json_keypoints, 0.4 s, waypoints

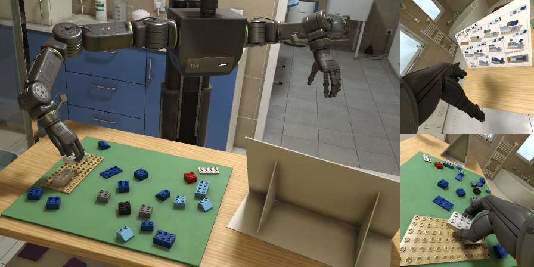R 416 -539 79, -12 22 -97, 88 48 0, 26, tips 13 20 105, 20 58 105, 5 58 105, -9 36 47, -18 35 43. L 541 190 303, 0 0 -100, -100 0 0, 81, tips 13 10 103, 18 -89 104, 3 -90 105, -11 -90 102, -24 -88 86. Base. Camera 1501 -614 742, -81 35 -47, 35 93 9
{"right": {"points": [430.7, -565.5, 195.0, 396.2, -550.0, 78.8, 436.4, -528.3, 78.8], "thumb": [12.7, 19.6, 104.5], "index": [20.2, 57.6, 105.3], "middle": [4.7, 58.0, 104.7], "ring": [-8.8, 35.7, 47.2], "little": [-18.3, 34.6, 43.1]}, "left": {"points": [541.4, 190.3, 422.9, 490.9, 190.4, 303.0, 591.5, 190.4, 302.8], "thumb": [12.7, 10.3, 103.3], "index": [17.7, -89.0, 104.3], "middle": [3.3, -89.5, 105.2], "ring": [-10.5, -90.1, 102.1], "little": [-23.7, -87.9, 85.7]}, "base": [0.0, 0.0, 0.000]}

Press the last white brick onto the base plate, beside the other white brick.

{"right": {"points": [418.4, -557.4, 162.2, 384.8, -550.9, 46.1, 403.6, -526.1, 46.3], "thumb": [16.4, 50.6, 92.5], "index": [17.9, 39.9, 99.4], "middle": [4.3, 44.1, 98.7], "ring": [-9.0, 36.0, 47.1], "little": [-18.0, 34.7, 43.2]}, "left": {"points": [541.7, 190.5, 422.8, 491.1, 190.4, 302.9, 591.7, 190.4, 302.7]}}
